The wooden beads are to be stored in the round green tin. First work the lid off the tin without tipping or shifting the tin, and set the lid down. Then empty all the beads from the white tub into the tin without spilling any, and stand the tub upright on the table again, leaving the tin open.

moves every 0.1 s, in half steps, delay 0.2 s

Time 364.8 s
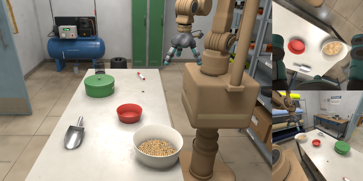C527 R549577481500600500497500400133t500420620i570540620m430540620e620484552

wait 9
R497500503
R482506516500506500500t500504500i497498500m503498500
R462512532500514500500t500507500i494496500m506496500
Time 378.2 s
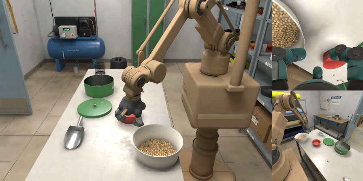C527 R495633443495597523451477584049t500465610i530517610m470517610e559523494

R563502414505520505500
R563502414505520507500
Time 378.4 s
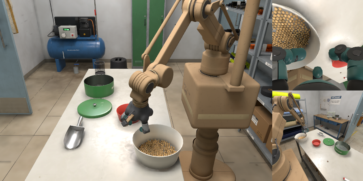C527 R501633434494596526458474587049t500465610i530517610m470517610e562526488

R563502414505520507500
R562502416505520507500
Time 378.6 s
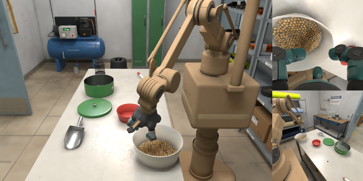C527 R506633427494596528464472589049t500465610i530517610m470517610e565529483

R559502419505520505500
R547502435503516505500
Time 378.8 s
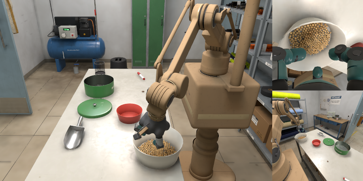C527 R515634415494595531474469591049t500465610i530517610m470517610e568533478

R535502455502510502500
R517500477500506502500
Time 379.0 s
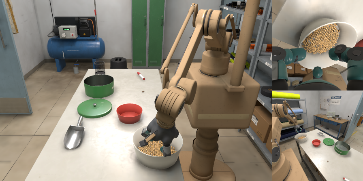C527 R521634406494594533481466592049t500465610i530517610m470517610e571538474

R506498493500502500500
hold
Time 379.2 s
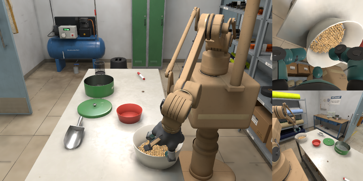C527 R524634402494594534484466593049t500465610i530517610m470517610e573541471

hold
R499520506
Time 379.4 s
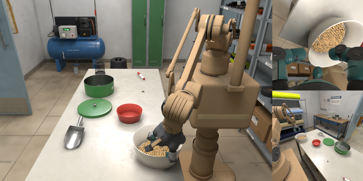C527 R524634402494594534485465593049t500465610i530517610m470517610e574542470

R496540507
R494556509
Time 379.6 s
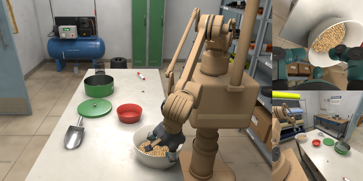C527 R524634402494594534485466593049t500465610i530517610m470517610e573542470

R495564511
R497564514
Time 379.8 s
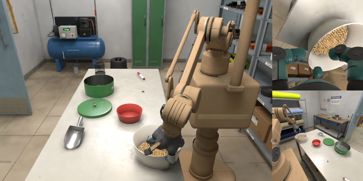C527 R524640403494594534485466593049t500465610i530517610m470517610e573544470

R499558512
R500546510
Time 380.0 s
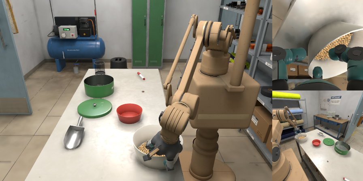C527 R523647404495594534485466593049t500465610i530517610m470517610e572548469

R498534508
R499516504
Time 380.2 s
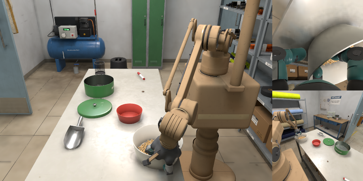C527 R523653405495594534485466593049t500465610i530517610m470517610e571552468

hold
hold
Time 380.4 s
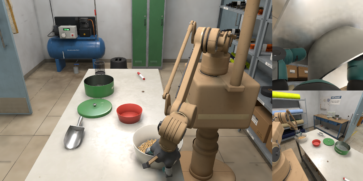C527 R523657406495594534485466593049t500465610i530517610m470517610e570554468

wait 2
Rt500503499i497499499m503498499
Rt500505499i496498499m504498499
hold
Rt500505500i495497500m505497500
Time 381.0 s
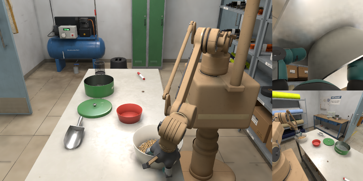C527 R523657406495594534485466593048t500465610i530517610m470517610e570554468

Rt500505500
Rt500505500i496498500m504498500
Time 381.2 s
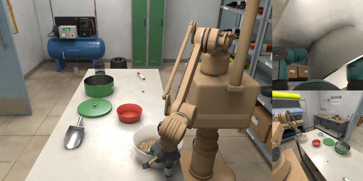C527 R523657406495594534485466593042t500469609i528516610m473516610e570554468

Rt500505500i495497500m505497500
Rt500505500i495497500m505497500
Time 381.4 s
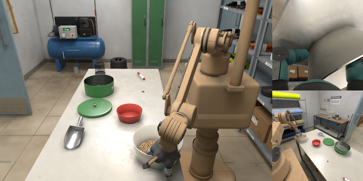C527 R523657406495594534485466593039t500470609i526515610m474515610e570554468

Rt500505500i495497500m505497500
Rt500505500i495497501m505497501
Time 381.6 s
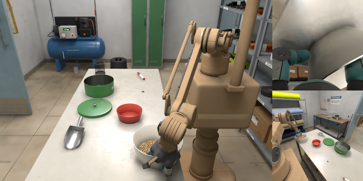C527 R523657406495594534485466593033t500474609i523514610m477513610e570554468

Rt500505500i494497502m506497502
Rt500505500i494496502m506496502
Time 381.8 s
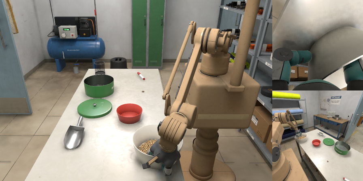C527 R523657406495594534485466593026t500477610i521512610m479512610e570554468

Rt500505500i494497500m506497500
Rt500499500i495497499m505497499
